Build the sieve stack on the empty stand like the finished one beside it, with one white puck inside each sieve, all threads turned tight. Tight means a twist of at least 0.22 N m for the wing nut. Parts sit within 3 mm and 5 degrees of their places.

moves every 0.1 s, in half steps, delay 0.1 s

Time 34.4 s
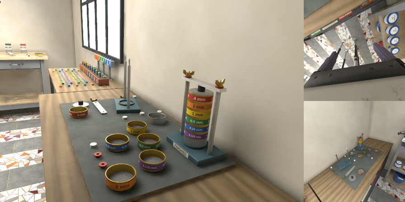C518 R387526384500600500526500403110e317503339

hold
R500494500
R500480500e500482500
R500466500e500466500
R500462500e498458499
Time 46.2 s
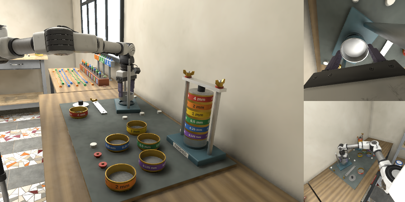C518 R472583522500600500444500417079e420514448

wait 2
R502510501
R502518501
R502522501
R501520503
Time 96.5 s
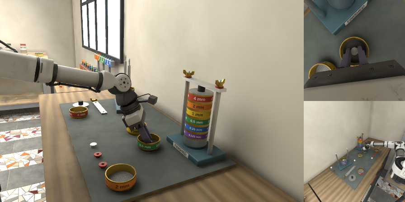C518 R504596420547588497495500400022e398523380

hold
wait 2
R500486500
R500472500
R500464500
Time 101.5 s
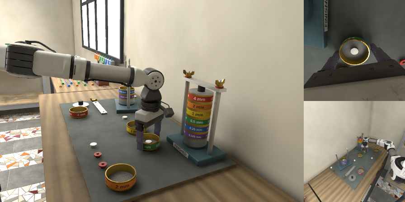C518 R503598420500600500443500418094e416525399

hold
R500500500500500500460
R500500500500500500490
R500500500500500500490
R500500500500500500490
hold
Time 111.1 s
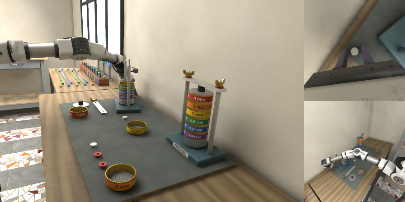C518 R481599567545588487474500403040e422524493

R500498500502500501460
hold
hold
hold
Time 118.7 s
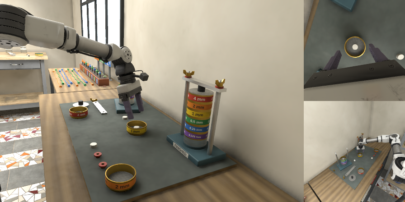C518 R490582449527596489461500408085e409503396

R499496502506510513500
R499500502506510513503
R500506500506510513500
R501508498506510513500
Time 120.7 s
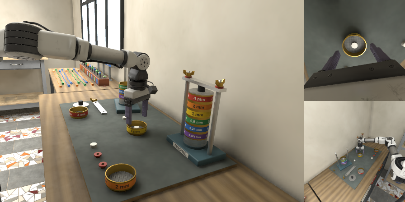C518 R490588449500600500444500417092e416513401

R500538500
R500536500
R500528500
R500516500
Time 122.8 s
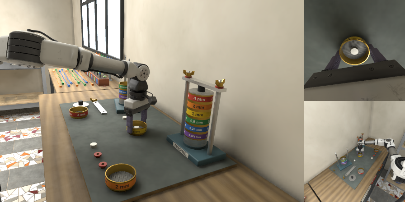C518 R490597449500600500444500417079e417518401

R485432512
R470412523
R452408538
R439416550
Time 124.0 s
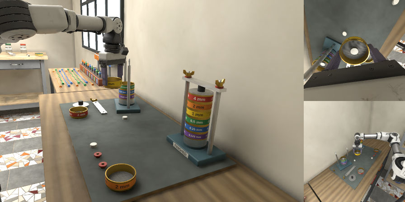C518 R462557474501600500444500417079e411499401

R484506613e555530577
R501522613
R517528612
R529528608
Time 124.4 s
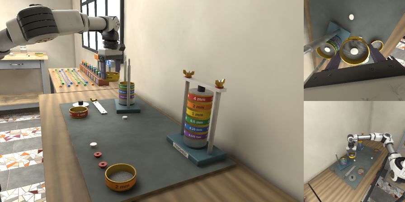C518 R457555496500600500444500417079e421501417

R551524595
R568518576
R565510549
R551504525
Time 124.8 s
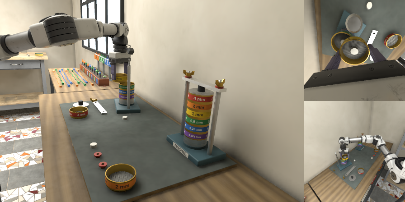C518 R466561518499600499444499417079e428506437

R530500506
hold
hold
hold
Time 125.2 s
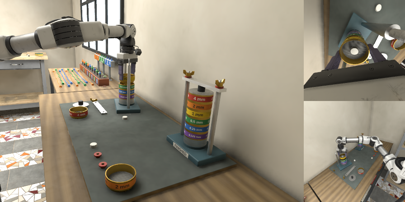C518 R473562522500600500444500417079e429507443

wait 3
R500504500
R499510502
R499516502
R500516500
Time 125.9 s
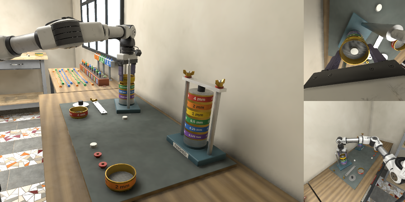C518 R473563522500600500444500417079e429507443

R500514500
R500510500
R500506500
hold
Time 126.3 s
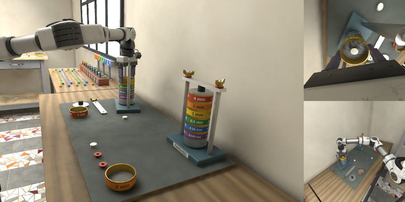C518 R473566522500600500444500417079e430509443

hold
hold
R500500500500500500512
hold
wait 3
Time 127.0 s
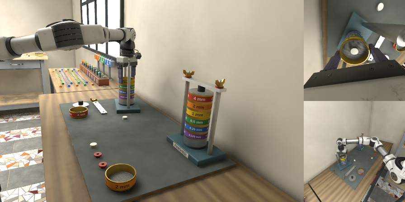C518 R473566522500600500444500417091e430509443

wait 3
R500484500
R498470499
R494458498
R486460497
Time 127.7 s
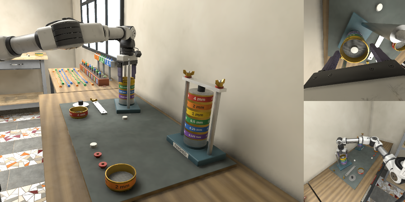C518 R473563522500600500444500417091e429508443

R469474493
R450492486
R425502473
R411506459500500500495
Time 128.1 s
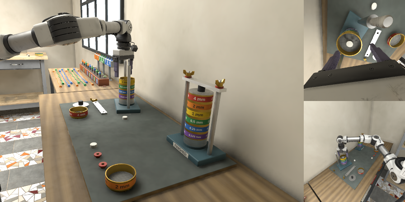C518 R467557520500600500444500417091e428504439

R417512436
R436520417499500502490
R465528402
R487532395499500502494
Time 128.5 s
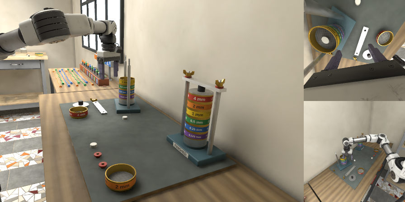C518 R451560509501600500444500417081e423502422

R501532392
R507532394500500500494
R509534393
R509534393499500502495
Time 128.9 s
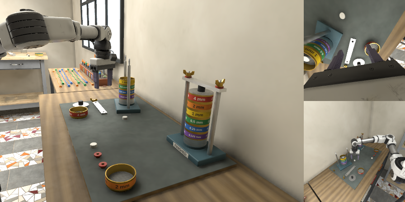C518 R449566487501600500444500417070e415506403

R509532393
R511532393500500500494
R511532393
R509532393500500500494
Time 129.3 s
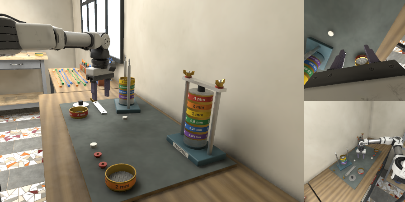C518 R451573465500600500444500417059e404511388

R509532393
R509532395498502499495
R510532395
R510532395500500500494
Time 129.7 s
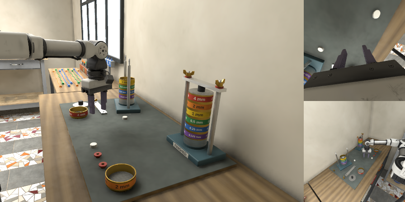C518 R453579443500600501444501417048e391515377

R510532395
R510528403
R506522426
R504514453
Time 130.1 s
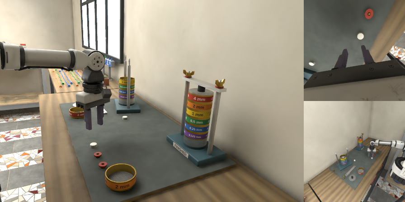C518 R454586422500600501444501417042e381519370

R503508475
hold
hold
hold
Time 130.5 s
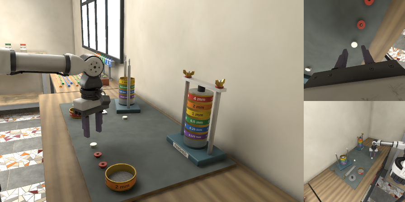C518 R455588415500600501444501417042e378520369

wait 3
R500512500
R500526500
R502542501
R502548501
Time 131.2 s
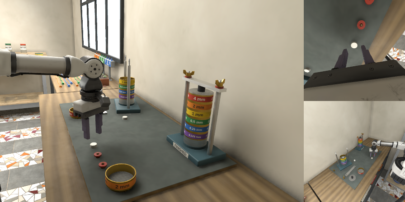C518 R455590415500600500444500417042e378521369

R500544500
R500532500
R500518500
hold
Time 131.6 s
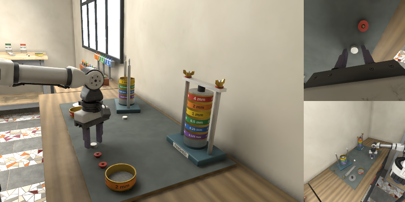C518 R455599415500600501444500417042e379526369

hold
R499500502500500500460
R500500500500500500460
R500500500500500500460
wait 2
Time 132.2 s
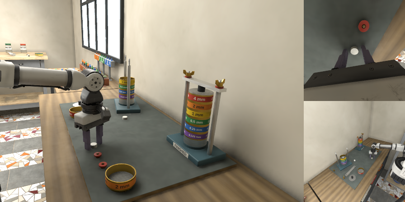C518 R455600415500600500444500417042e379526369

R500500500500500500470
hold
hold
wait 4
R500486500
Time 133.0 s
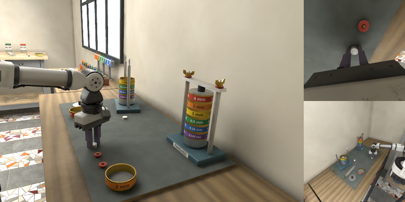C518 R455600415500600500444500417022e379526369

R504468495
R515448478
R528440457
R543452435
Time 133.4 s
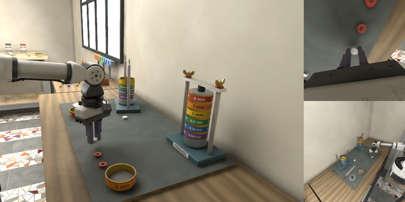C518 R457592413500600500444501417022e379523369

R553474419
R560492411
R561498409498500499500
R559502407
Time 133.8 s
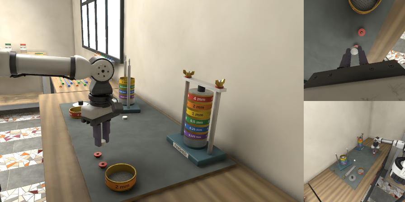C518 R468587396500600501444501417022e381521370

R561502409
R560502411
R555502418
R540502436
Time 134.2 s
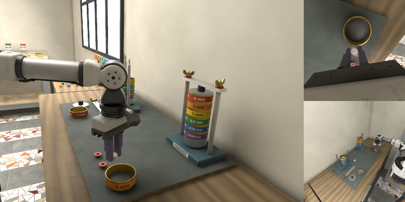C518 R479588378499600501444500417022e388523374

R526502456
R514500479
hold
hold
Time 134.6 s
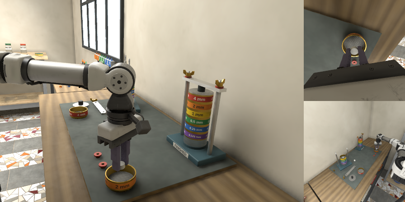C518 R484588370500600500444500417022e394524377

R500502500
hold
hold
R500500500
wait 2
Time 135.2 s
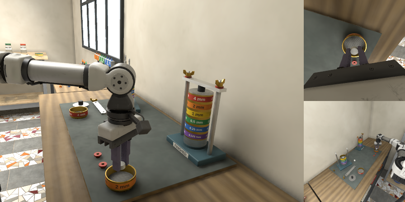C518 R484588370500600500444500417022e394525377

R500512500
R502526501
R502536501
R500536500
R500530500
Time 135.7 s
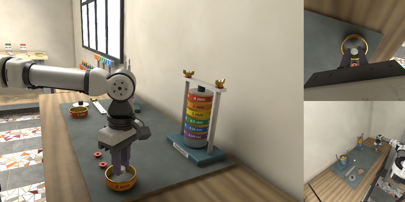C518 R484591370500600500444500417022e395527378

R500526500
R500516500
R500506500500500500516
R500500500
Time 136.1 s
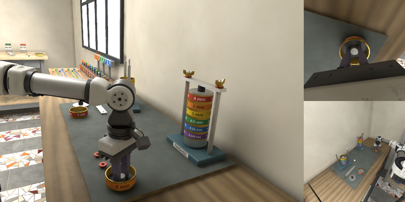C518 R484598370500600500444500417022e395529378

hold
hold
hold
hold
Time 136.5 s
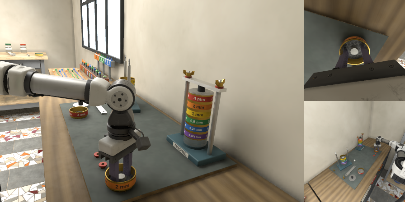C518 R484598370500600500444500417038e395529378

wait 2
R500484500
R500468500
R500460500
R500466500500500500540
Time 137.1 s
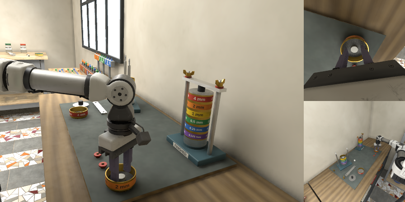C518 R484594370500600500444500417038e395528377

R500478500500500500540
R500492500500500500540
R500500500500500500540
R500502500500500500540
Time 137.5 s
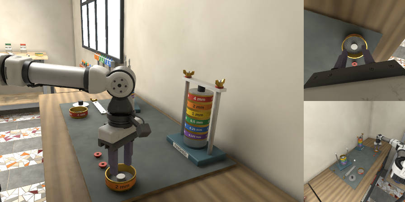C518 R484590370500600500444500417050e394525377

R500500500500500500536
hold
hold
hold
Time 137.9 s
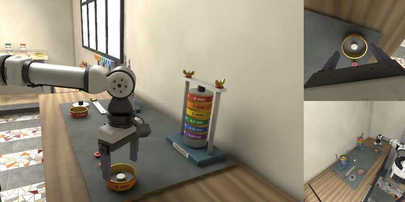C518 R484590370500600500444500417094e394525377

hold
R500516500
R498530499
R498538499
R501532498
R500522500
